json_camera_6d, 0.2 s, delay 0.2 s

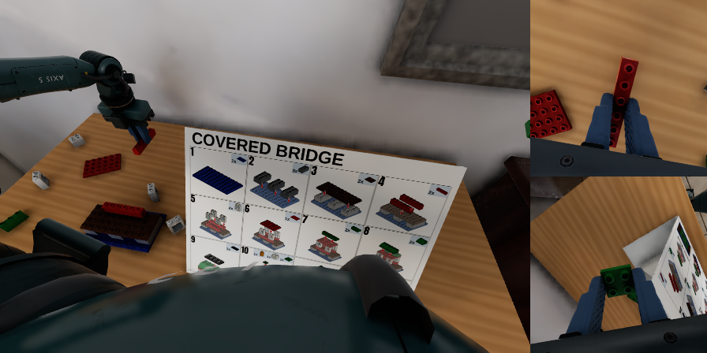R 342 -61 285, 0 63 77, -52 66 -54, 31. L -345 -108 675, 0 56 83, 98 15 -10, 14. Base. Head 22 50. Camera 513, 0 -64 -77
{"right": {"position": [0.342, -0.061, 0.285], "rotation": [0.856, 0.402, -0.323, -0.516, 0.662, -0.543], "gripper": 0.031}, "left": {"position": [-0.345, -0.108, 0.675], "rotation": [0.180, -0.812, 0.555, 0.984, 0.152, -0.098], "gripper": 0.014}, "base": [0.000, 0.000, 0.000], "head": [0.380, 0.878]}

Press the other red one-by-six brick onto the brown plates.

{"right": {"position": [0.342, -0.061, 0.285], "rotation": [0.857, 0.402, -0.323, -0.516, 0.663, -0.543], "gripper": 0.000}, "left": {"position": [-0.340, -0.033, 0.584], "rotation": [0.727, -0.568, 0.387, 0.685, 0.561, -0.465], "gripper": 0.000}, "base": [0.000, 0.000, 0.000], "head": [0.379, 0.878]}
